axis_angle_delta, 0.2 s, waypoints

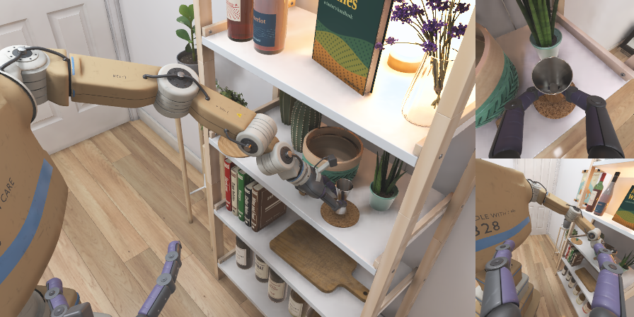R 326 -106 399, -31 93 -16, 93 34 15, 126, tips 0 -74 146, 0 74 147. L 686 365 56, 72 17 -67, 23 -97 0, 13, tips 0 14 145, 0 -16 146. Camera 502 -377 826, -8 75 -66, 100 9 -1

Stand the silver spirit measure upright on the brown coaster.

right position: 0.0 0.0 0.0; rotation: -0.06 -0.98 0.20 0.1
left position: -0.1 0.2 0.0; gripper: 0.0; thumb: 0.0 -1.4 -0.6; index: 0.0 2.1 -0.9
